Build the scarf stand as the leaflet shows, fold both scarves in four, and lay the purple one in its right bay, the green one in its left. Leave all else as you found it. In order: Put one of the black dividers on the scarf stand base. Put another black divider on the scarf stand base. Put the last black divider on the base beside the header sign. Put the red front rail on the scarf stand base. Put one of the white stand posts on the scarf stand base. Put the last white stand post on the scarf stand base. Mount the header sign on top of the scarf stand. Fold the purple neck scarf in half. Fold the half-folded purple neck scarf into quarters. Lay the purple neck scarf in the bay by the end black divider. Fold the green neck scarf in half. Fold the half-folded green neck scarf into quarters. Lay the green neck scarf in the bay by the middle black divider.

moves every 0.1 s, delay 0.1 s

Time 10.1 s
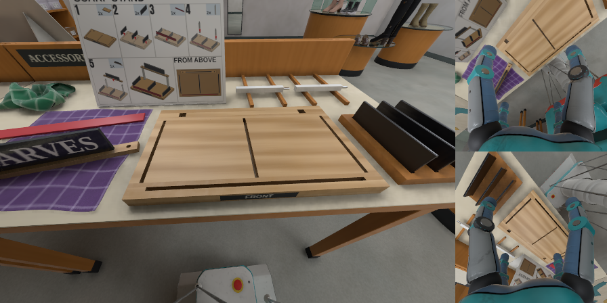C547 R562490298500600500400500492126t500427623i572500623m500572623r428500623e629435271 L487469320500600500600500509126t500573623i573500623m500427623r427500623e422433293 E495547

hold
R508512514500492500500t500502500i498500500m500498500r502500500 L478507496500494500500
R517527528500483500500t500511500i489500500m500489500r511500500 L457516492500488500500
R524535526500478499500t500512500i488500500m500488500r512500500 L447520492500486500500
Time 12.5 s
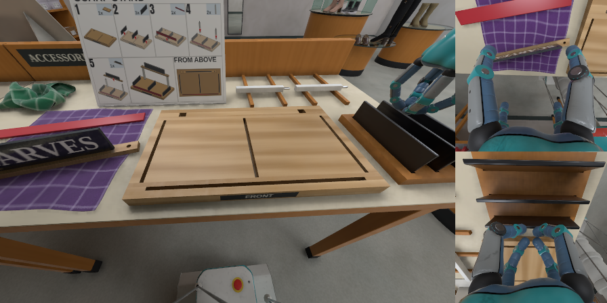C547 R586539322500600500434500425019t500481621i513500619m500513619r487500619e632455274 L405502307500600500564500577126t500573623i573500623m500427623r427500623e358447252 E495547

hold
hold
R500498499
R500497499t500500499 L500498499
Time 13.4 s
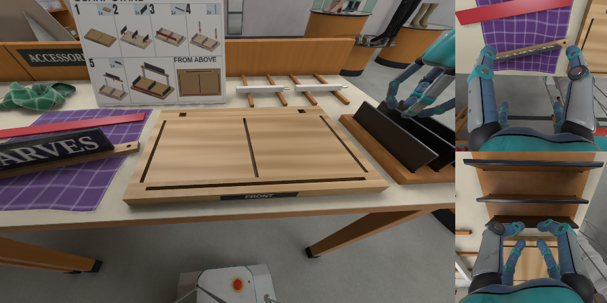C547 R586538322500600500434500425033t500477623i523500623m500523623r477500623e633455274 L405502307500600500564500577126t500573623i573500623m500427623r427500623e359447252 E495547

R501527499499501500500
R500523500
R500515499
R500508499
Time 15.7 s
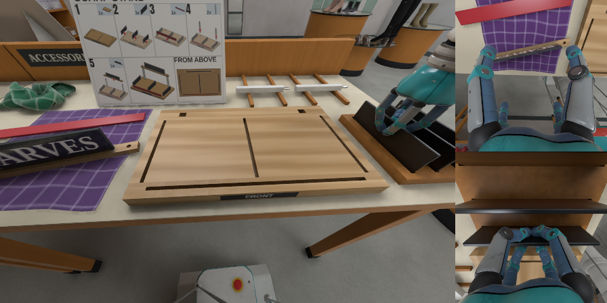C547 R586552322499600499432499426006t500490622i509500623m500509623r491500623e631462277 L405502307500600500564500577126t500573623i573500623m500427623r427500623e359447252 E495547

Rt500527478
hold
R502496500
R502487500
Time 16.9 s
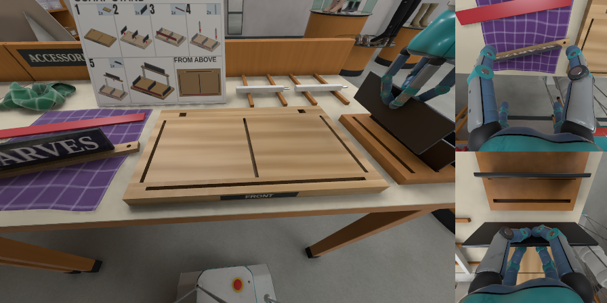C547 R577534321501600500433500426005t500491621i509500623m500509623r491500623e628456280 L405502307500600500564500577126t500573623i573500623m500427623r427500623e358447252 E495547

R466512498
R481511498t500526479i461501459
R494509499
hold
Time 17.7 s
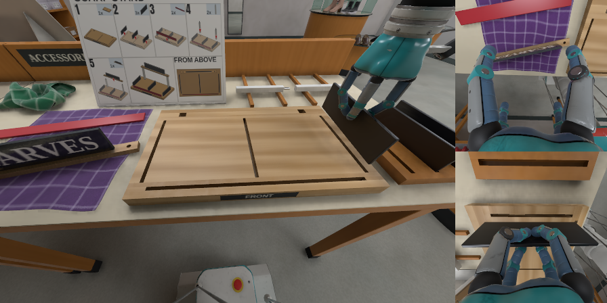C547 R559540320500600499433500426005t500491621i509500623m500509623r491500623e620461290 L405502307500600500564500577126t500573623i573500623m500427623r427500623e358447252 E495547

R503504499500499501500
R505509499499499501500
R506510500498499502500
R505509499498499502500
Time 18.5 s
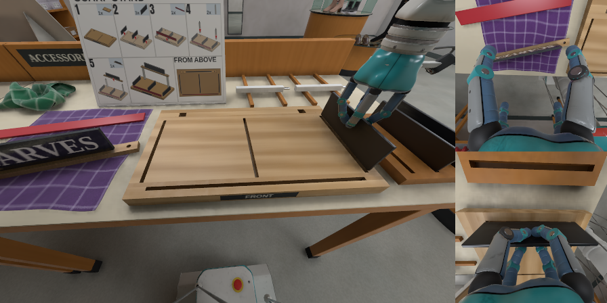C547 R562546320498600497434496425005t500491621i509500623m500509623r491500623e621463289 L405502307500600500564500577126t500573623i573500623m500427623r427500623e358447252 E495547

hold
R500501499i461501459r539501458
R500503499i461501459r539501458
R500504500i461501459r539501458
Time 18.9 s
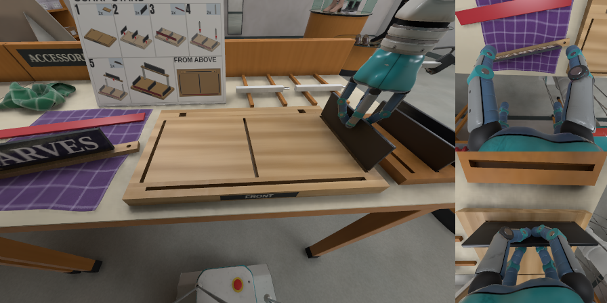C547 R562546320498600497434496425005t500491621i509500623m500509623r491500623e621464289 L405502307500600500564500577126t500573623i573500623m500427623r427500623e359447252 E495547

R500503500i461501459r539501458
R501505500i461501459r539501458
R501507500i461501459r539501458
R500499500i461501459r539501458
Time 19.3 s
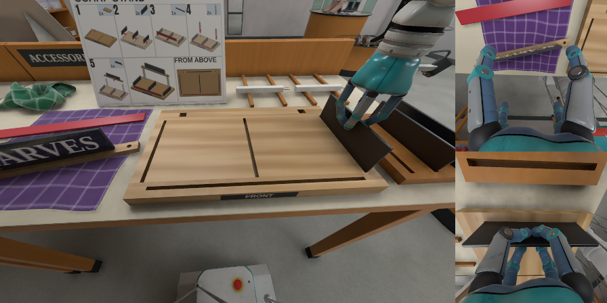C547 R561547321498600497434496425005t500491621i509500623m500509623r491500623e621464290 L405502307500600500564500577126t500573623i573500623m500427623r427500623e359447252 E495547

R501499500t500527477m500461459r539500459
hold
hold
hold
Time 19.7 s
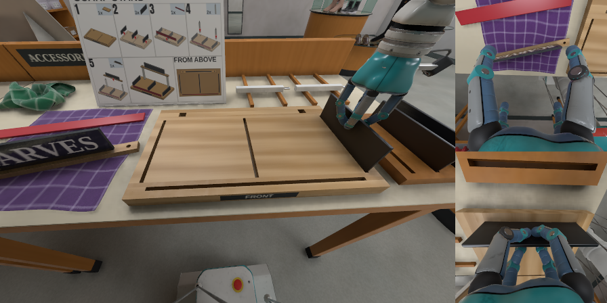C547 R561547321498600497434496425005t500491621i509500623m500509623r491500623e621464289 L405502307500600500564500577126t500573623i573500623m500427623r427500623e358447251 E495547

hold
hold
R500499499
hold
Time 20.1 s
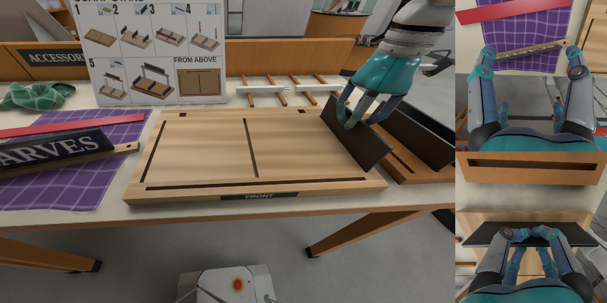C547 R561547321498600497434496425005t500491621i509500623m500509623r491500623e621464289 L405502307500600500564500577126t500573623i573500623m500427623r427500623e359447252 E495547

R499500499
hold
hold
hold
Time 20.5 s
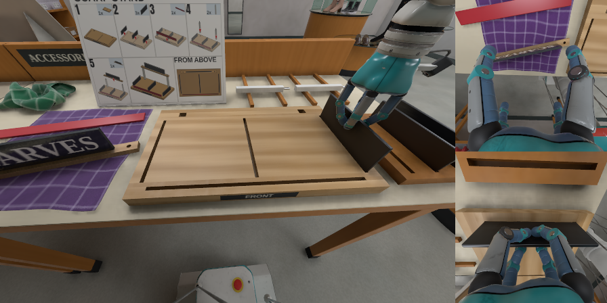C547 R561547321498600497434496425005t500491621i509500623m500509623r491500623e621464290 L405502307500600500564500577126t500573623i573500623m500427623r427500623e359447252 E495547

R501499499
R502500499
hold
hold
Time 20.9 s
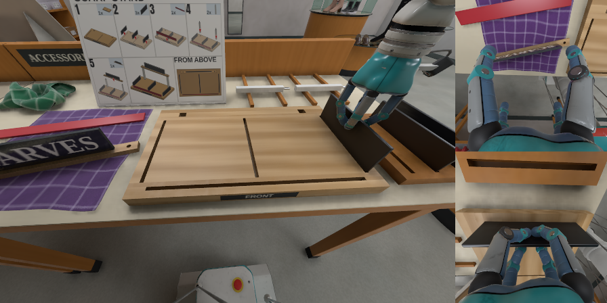C547 R562547321498600497434496425005t500491621i509500623m500509623r491500623e621464289 L405502307500600500564500577126t500573623i573500623m500427623r427500623e359447252 E495547

R502500499
hold
hold
R500500500
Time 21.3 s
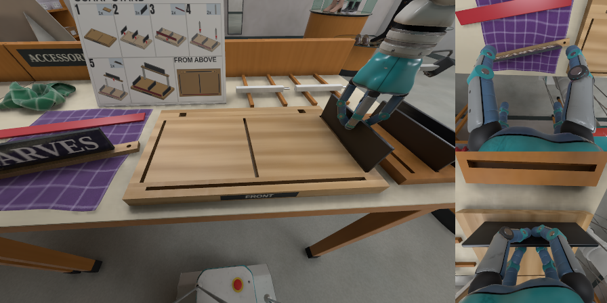C547 R562547320498600497434496425005t500491621i509500623m500509623r491500623e621464289 L405502307500600500564500577126t500573623i573500623m500427623r427500623e359447252 E495547

hold
R499500499
hold
hold
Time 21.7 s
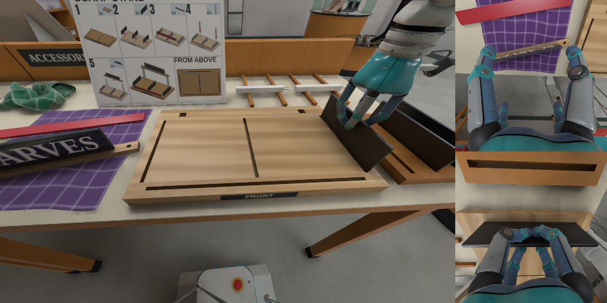C547 R562547321498600497434496425005t500491621i509500623m500509623r491500623e621464289 L405502307500600500564500577126t500573623i573500623m500427623r427500623e359447252 E495547

R498495499
R497492499
R496489500
R497490499
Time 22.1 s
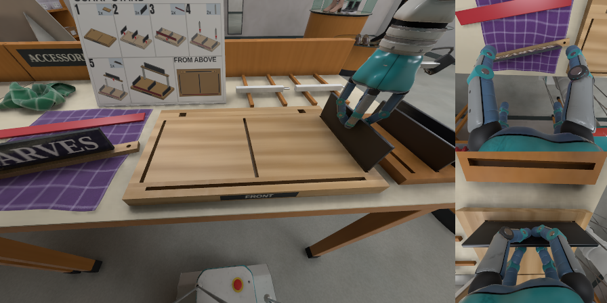C547 R561545320498600497434496425005t500491621i509500623m500509623r491500623e621464289 L405502307500600500564500577126t500573623i573500623m500427623r427500623e358447252 E495547

R498493499
hold
hold
hold
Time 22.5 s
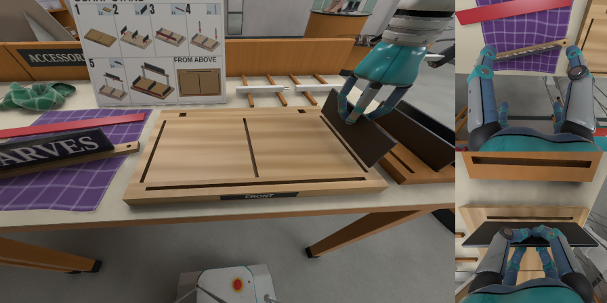C547 R560543320498600497434496425005t500491621i509500623m500509623r491500623e620463289 L405502307500600500564500577126t500573623i573500623m500427623r427500623e358447252 E495547

hold
R501501500500500501500
R503503500500500502500
R504504499500500502500
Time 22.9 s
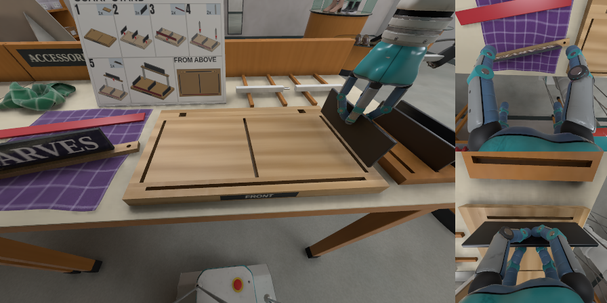C547 R560543320497600497434496425005t500491621i509500623m500509623r491500623e621463289 L405502307500600500564500577126t500573623i573500623m500427623r427500623e359447252 E495547

R503504499500500502500
hold
R501499500
hold
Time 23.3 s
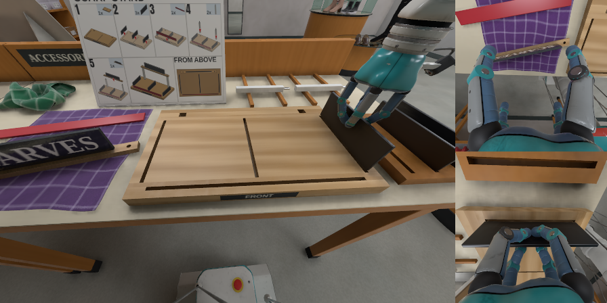C547 R561546321495600497434494425005t500491621i509500623m500509623r491500623e622464288 L405502307500600500564500577126t500573623i573500623m500427623r427500623e358447252 E495547

hold
R500499499
R500501499
R500503499
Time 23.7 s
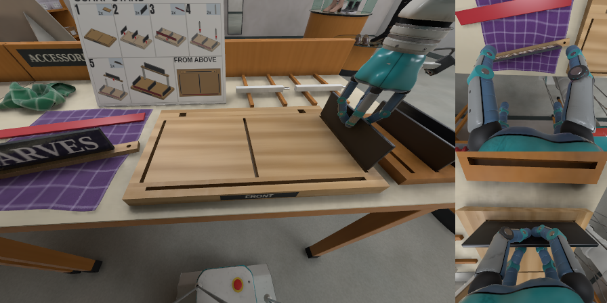C547 R561545321495600497434494425005t500491621i509500623m500509623r491500623e622464288 L405502307500600500564500577126t500573623i573500623m500427623r427500623e358447252 E495547

R500503499
R500503499
R500504499
R500504499
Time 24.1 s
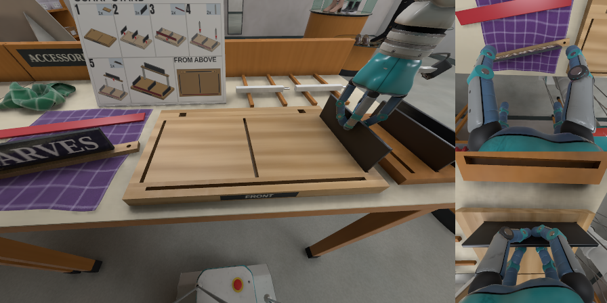C547 R561547321495600497434494425005t500491621i509500623m500509623r491500623e622465288 L405502307500600500564500577126t500573623i573500623m500427623r427500623e358447252 E495547

R500504499
R500503500
R500503500
R500503499
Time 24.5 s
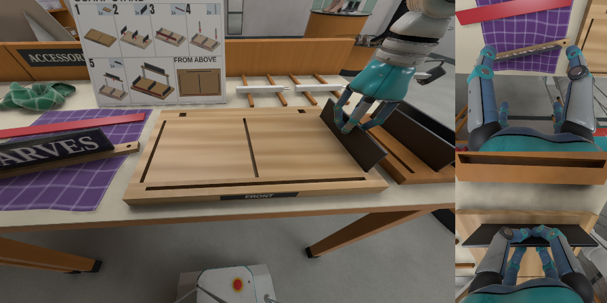C547 R561550321495600497434494425005t500491621i509500623m500509623r491500623e621466289 L405502307500600500564500577126t500573623i573500623m500427623r427500623e358447252 E495547

hold
hold
R500500499t500521484i467500471m500467471r533500471
Rt500508496i487500493m500487493r513500493
Rt500499500i501500500m500501500r499500500
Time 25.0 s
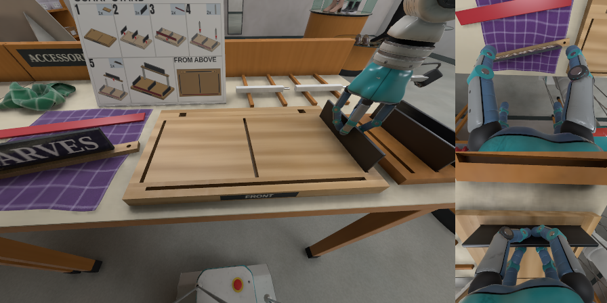C547 R561551321495600497434494425005t500491621i509500623m500509623r491500623e621467289 L405502307500600500564500577126t500573623i573500623m500427623r427500623e359447252 E495547

Rt500498500i502500500m500502500r498500500
Rt500497500i503500500m500503500r497500500
Rt500497500i504500500m500504500r497500500
Rt500492501i509500500m500509500r491500500
Rt500490501i509500500m500509499r490500499
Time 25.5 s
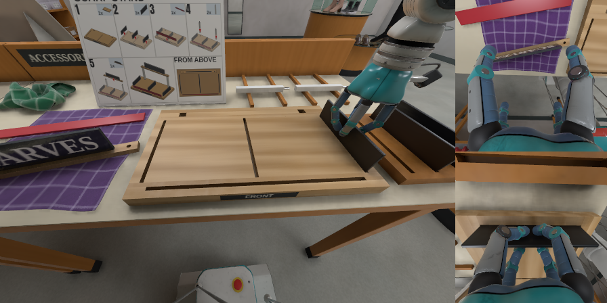C547 R561551321495600497434494425014t500486622i514500623m500514623r487500623e621467289 L405502307500600500564500577126t500573623i573500623m500427623r427500623e358447252 E495547

Rt500494501i505500500m500506500r494500500
Rt500499500m500502500
hold
Rt500501500m500499500
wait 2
R501476499t500497500i503500500m500503500r497500500
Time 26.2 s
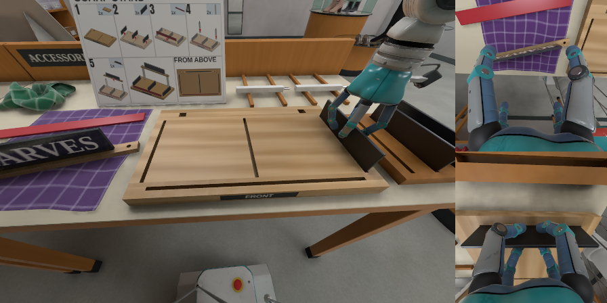C547 R561551321495600497434494425027t500480623i520500623m500520623r480500623e621467289 L405502307500600500564500577126t500573623i573500623m500427623r427500623e359447252 E495547

R505456500
R519460501
R534478501500500499500
R547491502501500498500
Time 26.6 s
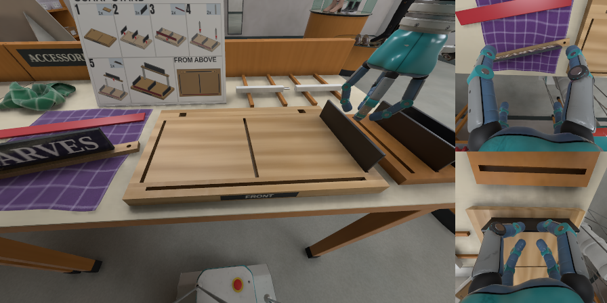C547 R565538321495600497434494425032t500477623i522500623m500522623r477500623e625460285 L405502307500600500564500577126t500573623i573500623m500427623r427500623e359447252 E495547

R554497503501501497500
R557500503501501497500e518489472
R554501502501500498500e513490477
R542504501501500498500
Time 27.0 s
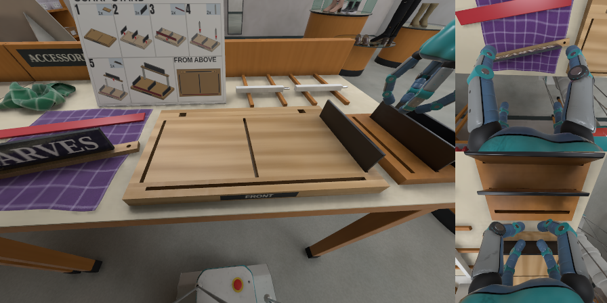C547 R584536322498600498434497425032t500477623i523500623m500523623r477500623e633455274 L405502307500600500564500577126t500573623i573500623m500427623r427500623e358447252 E495547

R526508501
R512506501
hold
hold
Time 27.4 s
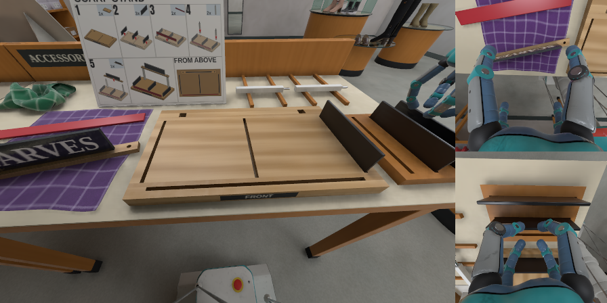C547 R599539323500600499434499425032t500477623i523500623m500523623r477500623e636455269 L405502307500600500564500577126t500573623i573500623m500427623r427500623e358447252 E495547

hold
hold
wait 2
R498510498501500500500
R497522497501501500500
